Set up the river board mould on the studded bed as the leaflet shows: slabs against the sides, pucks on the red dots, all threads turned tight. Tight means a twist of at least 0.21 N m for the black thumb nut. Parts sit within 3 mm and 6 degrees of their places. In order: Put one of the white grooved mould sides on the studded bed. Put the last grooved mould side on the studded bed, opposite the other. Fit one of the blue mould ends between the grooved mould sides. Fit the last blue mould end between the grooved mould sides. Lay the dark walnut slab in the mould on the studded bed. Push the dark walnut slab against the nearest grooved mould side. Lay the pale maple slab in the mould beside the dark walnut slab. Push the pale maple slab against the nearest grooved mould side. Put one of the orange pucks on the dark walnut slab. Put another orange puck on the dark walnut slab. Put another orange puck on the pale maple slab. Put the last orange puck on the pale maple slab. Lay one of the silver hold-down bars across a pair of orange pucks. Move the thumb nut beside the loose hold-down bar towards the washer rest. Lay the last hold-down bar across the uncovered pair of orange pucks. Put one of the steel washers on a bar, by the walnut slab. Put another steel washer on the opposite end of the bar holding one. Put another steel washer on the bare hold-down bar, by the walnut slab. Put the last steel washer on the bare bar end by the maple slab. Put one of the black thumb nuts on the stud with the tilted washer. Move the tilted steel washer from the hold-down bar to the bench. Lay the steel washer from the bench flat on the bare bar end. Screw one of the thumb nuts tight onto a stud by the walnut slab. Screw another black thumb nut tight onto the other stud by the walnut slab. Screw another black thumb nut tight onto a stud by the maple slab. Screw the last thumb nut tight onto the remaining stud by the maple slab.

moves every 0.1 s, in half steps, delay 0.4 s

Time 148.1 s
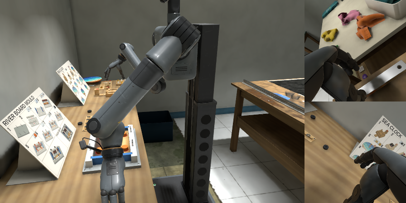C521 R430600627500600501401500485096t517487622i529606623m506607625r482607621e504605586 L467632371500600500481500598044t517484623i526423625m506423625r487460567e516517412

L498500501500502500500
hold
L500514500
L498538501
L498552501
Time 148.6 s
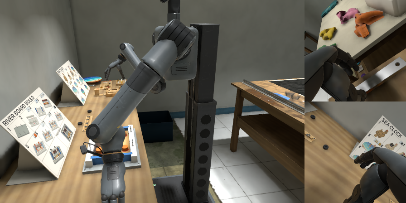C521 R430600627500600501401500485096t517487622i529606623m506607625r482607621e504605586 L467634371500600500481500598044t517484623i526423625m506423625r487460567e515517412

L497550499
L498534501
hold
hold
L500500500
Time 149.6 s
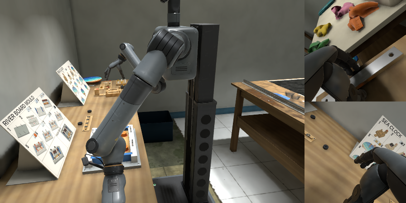C521 R430600627500600501401500485096t517487622i529606623m506607625r482607621e504605586 L466646371500600500482500598044t517484623i526423625m506423625r487460567e508524413

Lt500495500i499506500m500505500
Lt500495500i499507500m500505500
Lt500495500i499507500m500505500
Lt500495500i500501499m500505500
Lt500500499m500505500
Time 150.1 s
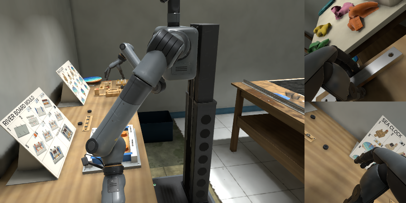C521 R430600627500600501401500485096t517487622i529606623m506607625r482607621e504605586 L466646371500600500482500598030t517477624i525431625m506430625r487460567e508524413

Lt501491498i499509498m500503499r500500499
Lt502475492i499517496m500510495r500500497
Lt505462484i498522492m500516491
L500486500t505459481i498523491m500517491r500500497
L500460500m500518491r500500497
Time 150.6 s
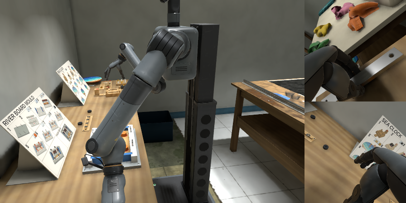C521 R430600627500600501401500485096t517487622i529606623m506607625r482607621e504605586 L466645371500600500482500598023t517475624i525434625m506435625r487460567e508524413

L499426503i498523491r500500497
L500398507t507460482r500500497
L497392528r500500497
L492404560500500500500
L484432592r500499498
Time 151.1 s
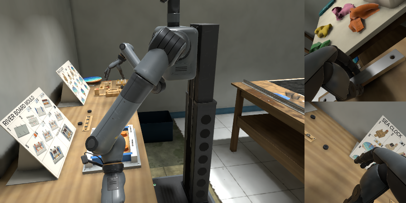C521 R430600627500600501401500485096t517487622i529606623m506607625r482607621e504605586 L466640371500600500482500598019t515472623i525437625m506436624r487460562e513519412

L478466613500502500500
L477490621
L477498625r500499499e451500501
L477500625502502499500
L477498625
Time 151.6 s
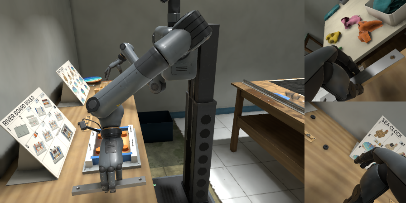C521 R430600627500600501401500485096t517487622i529606623m506607625r482607621e504605586 L464617387499600500482500598019t515472623i525437625m506436624r487459558e527511413

L480500626
L480500626500502500500
L479500621e406510524
L481502613e406512531
L484506599502502499500e413516538
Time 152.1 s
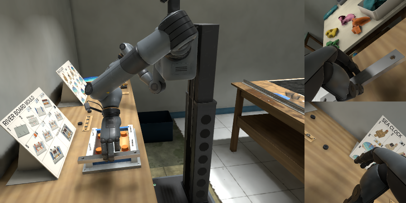C521 R430600627500600501401500485096t517487622i529606623m506607625r482607621e504605586 L457616421499600500484500599019t515472623i525437625m506436624r487458557e510512414

L487510585
L491518559t508460481r500499499
L495528529
L499524510
L501512502
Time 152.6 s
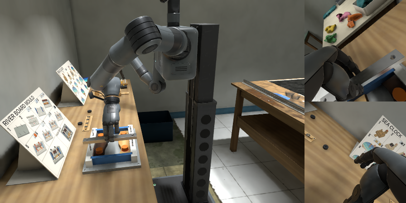C521 R430601627500600501401500485096t517487622i529606623m506607625r482607621e504605586 L452618451500600499486501599019t515472623i525437625m506436624r487458557e486516423

L500502500
hold
hold
L500500500
L501506497499498503500
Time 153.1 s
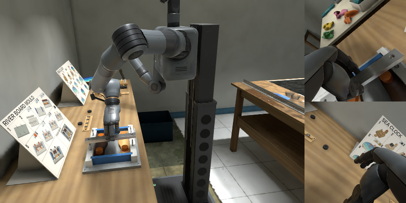C521 R430600627500600501401500485096t517487622i529606623m506607625r482607621e504605586 L451623458500600500486500599019t516472623i525436625m506436624r486457556e481520425

L501508497499496503500
L502510499
L500510500
L500510500
L500508500
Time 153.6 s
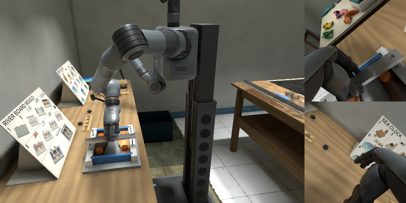C521 R430600627500600501401500485096t517487622i529606623m506607625r482607621e504605586 L451624457499600500485500599019t516472623i525436625m506436624r486457556e481521425

L500510500
L500510500
L500510500
L500510500
L500510500
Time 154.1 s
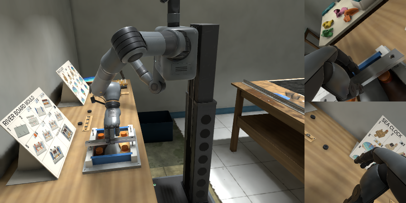C521 R430600627500600501401500485096t517487622i529606623m506607625r482607621e504605586 L451627457498600500484500599019t516472623i525437625m506436624r486457556e480522426

L500510500
L500510500
L500510500
L500510500
L500510500
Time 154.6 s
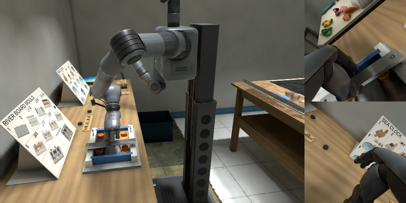C521 R430600627500600501401500485096t517487622i529606623m506607625r482607621e504605586 L451630457498600500484500599019t516472623i525437625m506436624r486457556e478524426

L500510500
L500510500
L500498500
hold
hold
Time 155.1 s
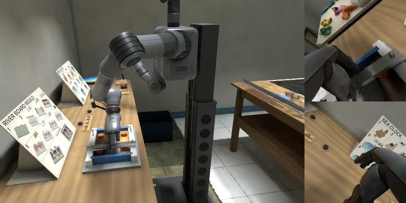C521 R430600627500600501401500485096t517487622i529606623m506607625r482607621e504605586 L451633457498600500484500599019t516472623i525437625m506436624r486457556e477526427

hold
hold
hold
L500500500t506467487i498520492m500515493
Lt502487497i499508498m500506498
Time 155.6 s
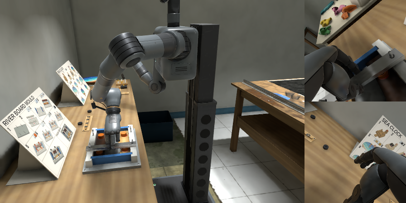C521 R430600627500600501401500485096t517487622i529606623m506607625r482607621e504605586 L451633457498600500484500599019t516472623i525437625m506436624r486457556e478526427

Lt500501500i500499500m500499500
hold
Lt500501500i500498500m500498500
Lt500501500i500498500m500498500
Lt500504500i501494500m500495500r500501501
Lt501508499i501490499m500490500r500501505
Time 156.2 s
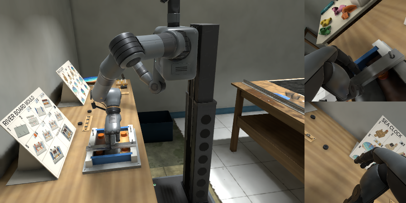C521 R430600627500600501401500485096t517487622i529606623m506607625r482607621e504605586 L451633457498600500484500599023t516475624i525435626m506435625r486457556e478526427

Lt501506500i501493499m500493500r500503506
Lt500503500m500497500r500502507
L500498500r500501505
L500476500t500499500r500500504
L501448497
L495424477500506500500
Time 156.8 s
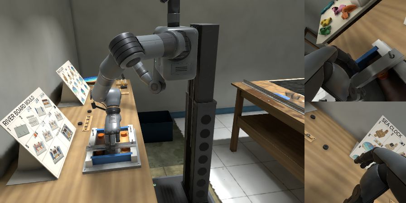C521 R430600627500600501401500485096t517487622i529606623m506607625r482607621e504605586 L451633457498600500484500599040t517482623i526425625m506425625r487459562e478526427

L487410456500512500500
L480414429500520500500
L474426409499528498500
L472438403499530498500
L474446407499528498500
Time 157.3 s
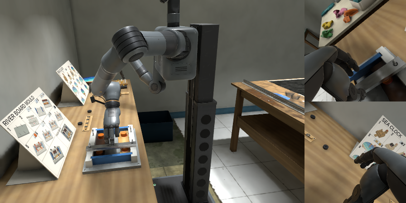C521 R430601627500600501401500485096t517487622i529606623m506607625r482607621e504605586 L450620454498600500487500599039t517481624i526425625m506426625r487460566e487516422

L478454419499524498500
L479462432499520498500
L483470449500514500500
L487478463500508500500
L494488480
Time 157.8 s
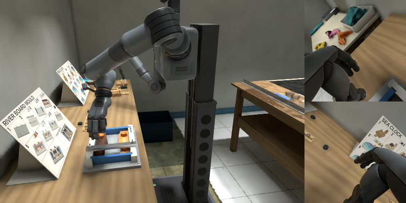C521 R430600627500600501401500485096t517487622i529606623m506607625r482607621e504605586 L443602430499600500512500599039t517481624i526425625m506426625r487460566e513508415

L498496494
hold
hold
hold
B500500503
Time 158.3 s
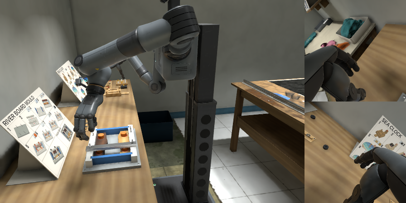C521 R430600627500600501401500485096t517487622i529606623m506607625r482607621e504605586 L440596419500600501521499598039t517481624i526425625m506426625r487460566e519508414

B500500509
B500500517
B500500524
B500500530
L503500498 B500500536
R499500498 B500500542
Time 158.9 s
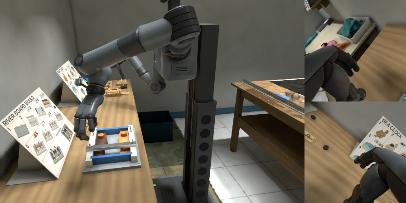C521 R428600626500600501401500483096t517487622i529606623m506607625r482607621e503605585 L442596418500600500520500598039t517481624i526425625m506426625r487460566e522508414

B500500548
B500500553
B500500558
L502500499 B500500563
B500500567
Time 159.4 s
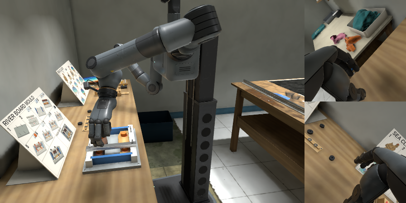C521 R418601610500600501405500470096t517487622i529606623m506607625r482607621e497605580 L459596406500600500506500600039t517481624i526425625m506426625r487460566e541508413

R502498499 B500500571
B500500575
R499500498 B500500578
B500500580
B500500582
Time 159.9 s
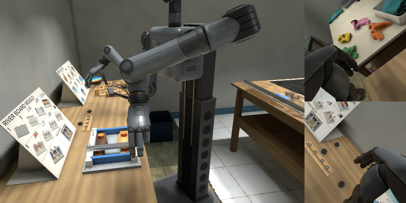C521 R405601580500600501414500449096t517487622i529606623m506607625r482607621e489605569 L493596392500600500483500599039t517481624i526425625m506426625r487460566e572508418

B500500584
L503500501 B500500585
B500500585
B500500584
B500500583
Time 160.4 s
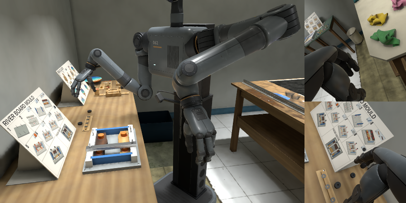C521 R399600539500600501433500425096t517487622i529606623m506607625r482607621e483605553 L539596385500600500454500589039t517481624i526425625m506426625r487460566e607508434

B500500582
B500500580
B500500577
B500500573
B500500570
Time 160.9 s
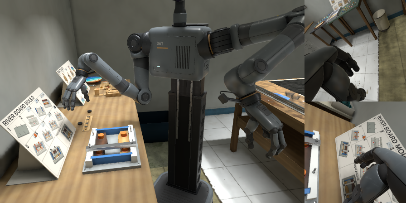C521 R407600496499600501460500408096t517487622i529606623m506607625r482607621e481605535 L589596394500600500429500570039t517481624i526425625m506426625r487460566e637508462

L497498499 B500500566
R499500503 B500500562
B500500556
B500500551
B500500545
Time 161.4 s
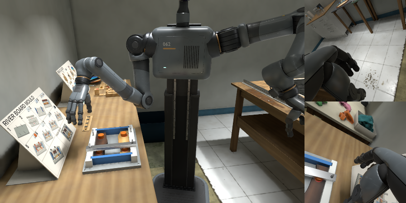C521 R425600461499600500487500401096t517487622i529606623m506607625r482607621e485605520 L628596414500600500412500547039t517481624i526425625m506426625r487460566e655508492

L497500499 B500500539
B500500533
R498500501 B500500527
B500500520
L499500498 B500500513
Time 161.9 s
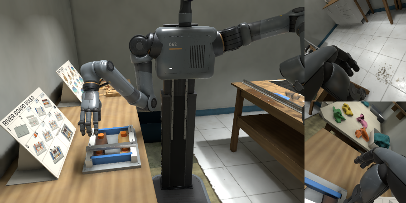C521 R443600441499600500507500400096t517487622i529606623m506607625r482607621e490605511 L651596435499600500404500529039t517481624i526425625m506426625r487460566e662508515

R497500499 B500500506
B498500502
B493500500
R499500503 B487500500
B480500499
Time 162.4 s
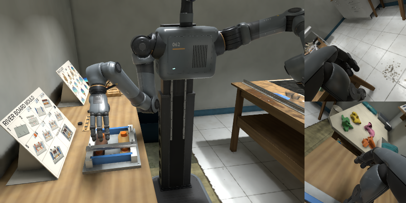C521 R451600434499600500515500401096t517487622i529606623m506607625r482607621e492605508 L659596444500600500402500521039t517481624i526425625m506426625r487460566e664508523

B474500500
B467500500
B462500500
B456500500
B451500500
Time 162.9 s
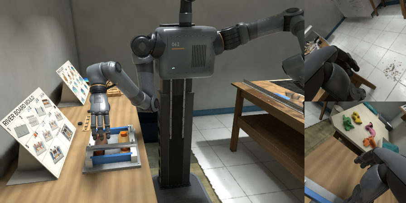C521 R450601440499600500516501401096t517487622i529606623m506607625r482607621e491605516 L658596450500600500402499521039t517481624i526425625m506426625r487460566e662508532

B446500500
B442500500
B439500501
B436500501
B432500501
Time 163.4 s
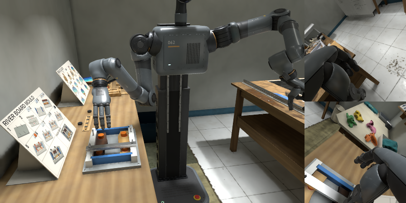C521 R446601463499600500516500401096t517487622i529606623m506607625r482607621e487605541 L654596474500600500402500521039t517481624i526425625m506426625r487460566e658508556

B430500500
B429500500
B428500500
B428500500
B429500500
